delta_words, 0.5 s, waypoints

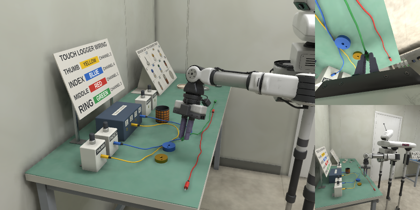R 94 474 941, -21 94 -27, 79 0 -61, 12. Base. Camera 563, 0 35 94, 100 1 0

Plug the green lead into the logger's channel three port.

R left 63 up 38 away 109 cw 34 close 11 B500500500
